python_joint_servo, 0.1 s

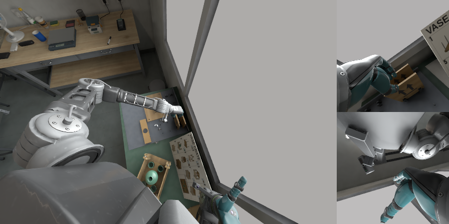R joints -37 16 -17 137 4 76 -5, 255 -161 707, 67 20 72, -68 -23 70, 96, tips 15 -12 123, 21 106 124, 4 106 125, -13 107 122. L joints 26 54 -69 103 25 -33 34, 443 193 211, 0 -1 -100, -86 52 -1, 22, tips 15 -28 124, 24 -65 125, 7 -66 125, -10 -40 66. Torso joints 676. Base. Head 45 69. Camera 200 39 1014, 26 26 -93, 71 -71 0
right.servo_j([-0.641, 0.272, -0.292, 2.388, 0.063, 1.319, -0.090])
right.gripper.move(0.096)
right.move_thumb(0.015, -0.012, 0.123)
right.move_index(0.021, 0.106, 0.124)
right.move_middle(0.004, 0.106, 0.125)
right.move_ring(-0.013, 0.107, 0.122)
left.servo_j([0.455, 0.938, -1.203, 1.792, 0.442, -0.576, 0.599])
left.gripper.move(0.022)
left.move_thumb(0.015, -0.028, 0.124)
left.move_index(0.024, -0.065, 0.125)
left.move_middle(0.007, -0.066, 0.125)
left.move_ring(-0.010, -0.040, 0.066)
torso.move(0.676)
base.move(0.000, 0.000, 0.000)
head.move(0.784, 1.200)

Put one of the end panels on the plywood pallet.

left.servo_j([0.412, 0.899, -1.164, 1.764, 0.359, -0.605, 0.678])
head.move(0.782, 1.200)
